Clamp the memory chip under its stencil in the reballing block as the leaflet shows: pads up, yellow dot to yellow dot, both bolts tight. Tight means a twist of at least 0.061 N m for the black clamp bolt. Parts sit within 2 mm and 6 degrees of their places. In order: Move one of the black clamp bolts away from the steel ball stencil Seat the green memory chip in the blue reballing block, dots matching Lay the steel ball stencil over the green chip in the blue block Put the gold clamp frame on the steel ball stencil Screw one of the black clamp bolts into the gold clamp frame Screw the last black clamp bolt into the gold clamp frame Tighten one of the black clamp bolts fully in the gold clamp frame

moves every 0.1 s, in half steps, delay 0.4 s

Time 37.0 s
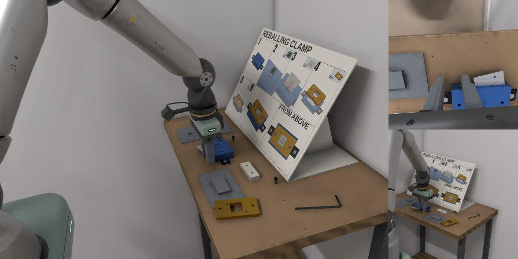C528 R498617427500600502470498596025e440498392

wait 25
R496522493495498503500
hold
hold
hold
hold
hold
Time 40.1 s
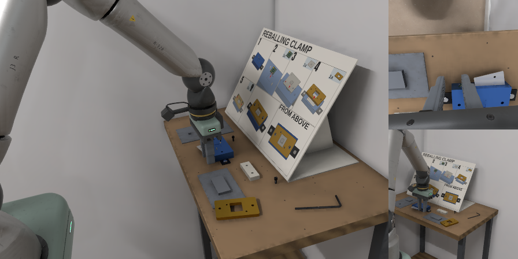C528 R498617427501600502470498595025e440498392

hold
hold
R496522491
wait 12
R498522490
hold
R498522490494498501500
hold
hold
hold
hold
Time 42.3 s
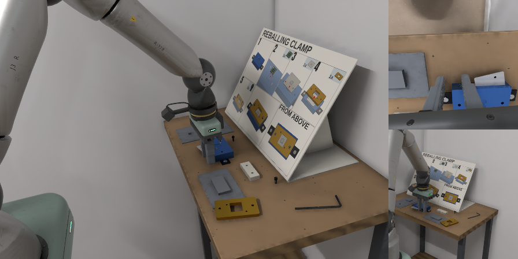C528 R498617427501600502469498595025e440498392

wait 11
R496522491495500503500
hold
hold
hold
hold
hold
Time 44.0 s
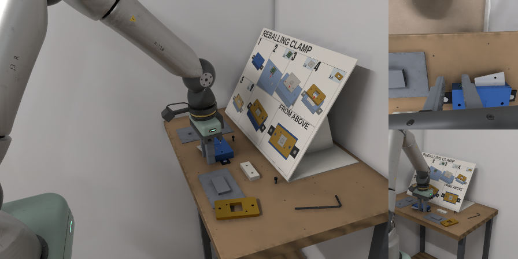C528 R498617427501600503468498595025e440498392

hold
hold
hold
hold
hold
R498522490494498501500
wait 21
R498522490493498504500
hold
R498522490494500501500
hold
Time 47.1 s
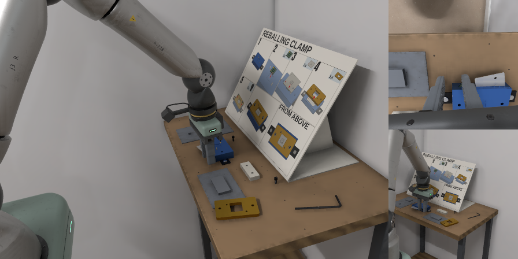C528 R498617426501600503467498594025e440497392

hold
hold
hold
hold
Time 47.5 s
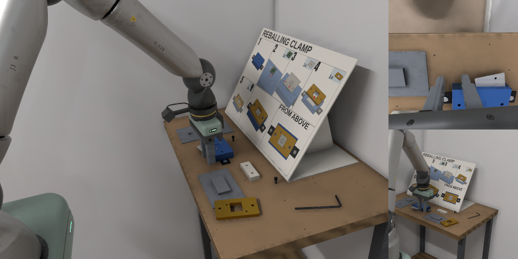C528 R498617426501600503466498594025e440498392

hold
hold
hold
hold
hold
hold
hold
hold
hold
hold
R498522490495498503500
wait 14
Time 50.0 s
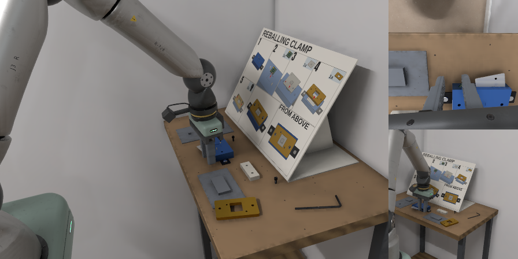C528 R498617426501600503465498594025e440497391

hold
hold
R498522490494500501500
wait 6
R498522490492500502500
hold
hold
hold
hold
hold
R498522490495500503500
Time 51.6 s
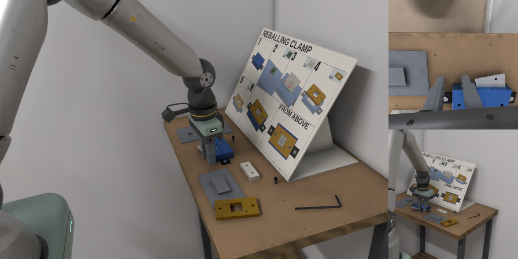C528 R498617426501600502465498594025e440497392

hold
R498522490494500501500
hold
hold
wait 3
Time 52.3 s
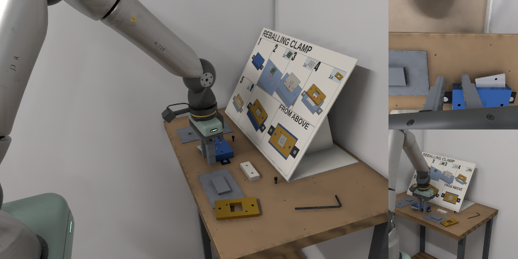C528 R499617426501600503464498593025e440497391

hold
hold
hold
R498522490494498501500
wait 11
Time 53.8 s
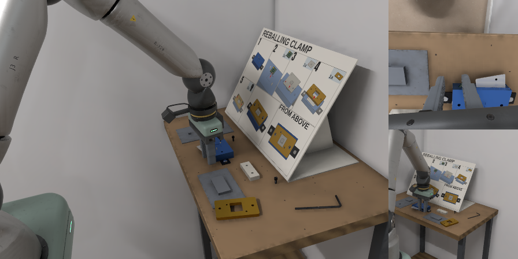C528 R499617426501600503463498593025e440497391

hold
hold
hold
hold
hold
R498522490495500503500
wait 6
R498522490492498502500
hold
hold
hold
hold
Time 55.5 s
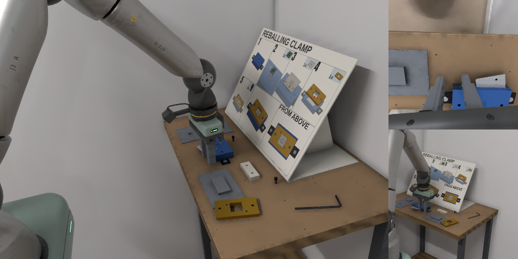C528 R499617426501600503463498593025e441497391

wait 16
R498522490494500501500
Re502510516
hold
hold
R498522490495500503500
hold
hold
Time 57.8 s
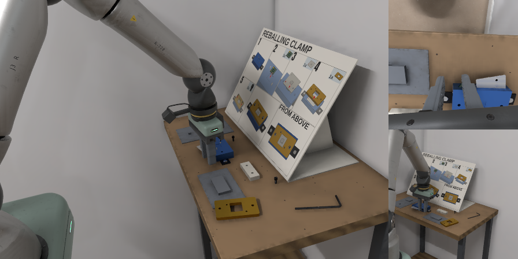C528 R499617426501600502462498592025e440497392

hold
hold
R498522490494500501500
hold
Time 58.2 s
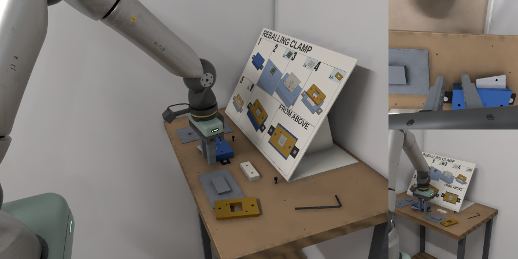C528 R499617426501600503461498592025e440497392

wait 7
R498522490494498501500
hold
hold
hold
hold
hold
hold
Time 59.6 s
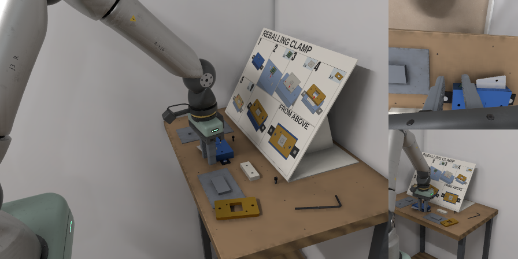C528 R499617426501600503460498592025e440497391

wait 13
R498522490
hold
hold
hold
hold
hold
hold
hold
hold
hold
hold
hold
R498522490493498504500
hold
R498522490494500501500
hold
hold
hold
hold
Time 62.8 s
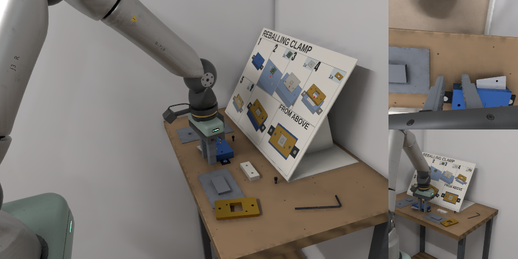C528 R499617426500600502459498591025e441498391

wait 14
R498522490
hold
hold
hold
hold
hold
hold
hold
hold
hold
hold
hold
hold
hold
R498522490494498501500
hold
hold
hold
hold
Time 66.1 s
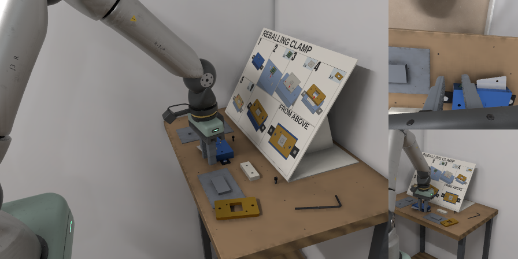C528 R499617426501600503459498591025e440497391

hold
hold
hold
hold
hold
hold
hold
hold
hold
hold
hold
R498522490
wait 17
R498522490
hold
hold
hold
hold
hold
hold
hold
hold
hold
R498522490494498501500
hold
hold
hold
hold
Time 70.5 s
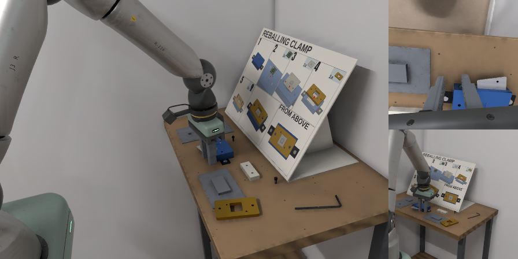C528 R499617426501600503458498591025e440497391

hold
hold
hold
hold
hold
hold
hold
hold
hold
R498522490
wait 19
R498522490
hold
R498522490493500504500
hold
R498522490494500501500
hold
hold
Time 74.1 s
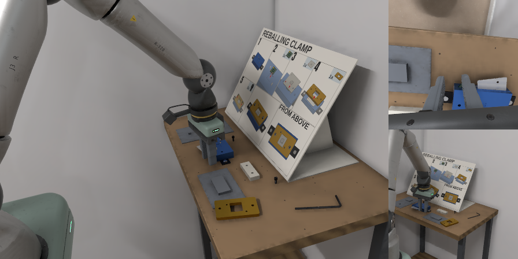C528 R499617425501600503457498590025e441497391

hold
hold
hold
hold
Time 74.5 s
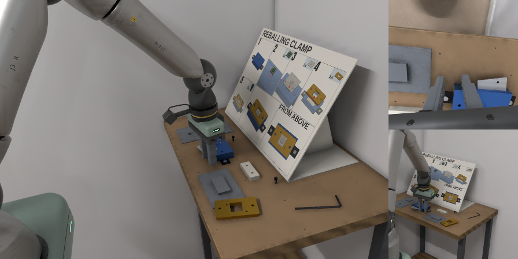C528 R499617425501600503457498590025e441497391

hold
hold
hold
hold
hold
hold
hold
hold
R498522490494500501500
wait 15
R498522490494498501500
hold
hold
hold
hold
hold
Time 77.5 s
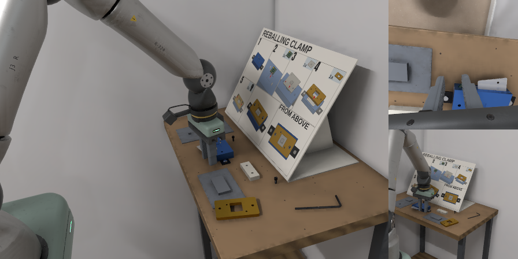C528 R499617425501600503456498590025e441497391

hold
hold
hold
hold
hold
hold
R498522490
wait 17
R498522490
hold
hold
hold
hold
hold
hold
hold
hold
hold
hold
R498522490493498504500
hold
R498522490494500501500
hold
hold
hold
